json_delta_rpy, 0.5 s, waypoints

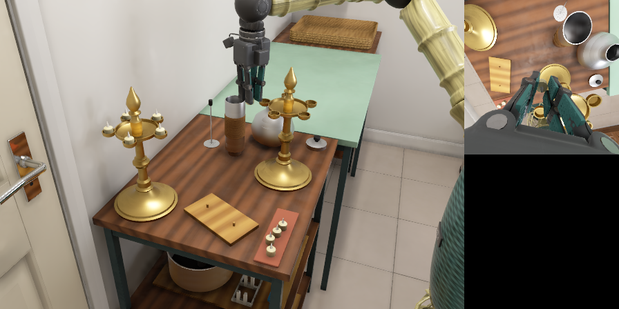R 703 -175 264, 0 0 -100, -57 -82 0, 18. Camera 411 822 727, 27 -80 -53, -95 -33 0

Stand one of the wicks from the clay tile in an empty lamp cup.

{"arm": {"position": {"x": -59.1, "y": -86.3, "z": 23.0}, "rotation": {"roll": -0.6, "pitch": 0.3, "yaw": -1.9}, "grip": 0.15}}
